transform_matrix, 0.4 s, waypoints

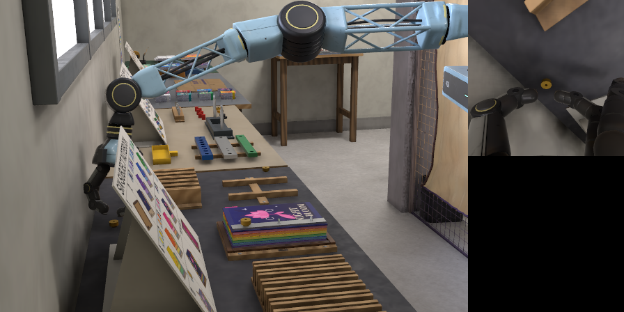R 996 277 33, 9 24 -97, -94 34 0, 27, tips 0 -26 158, 30 122 159, 0 24 160, -30 125 157. Camera 561 1594 526, 11 -96 -26, -99 -10 -2
matrix: -0.333 -0.939 0.088 0.996 -0.907 0.345 0.243 0.277 -0.259 0.001 -0.966 0.033; gripper: 0.027; thumb: 0.000 -0.026 0.158; index: 0.030 0.122 0.159; middle: 0.000 0.024 0.160; ring: -0.030 0.125 0.157

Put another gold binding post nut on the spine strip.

matrix: -0.340 -0.938 0.064 0.995 -0.921 0.346 0.176 0.277 -0.187 0.001 -0.982 0.002; index: 0.030 0.125 0.157
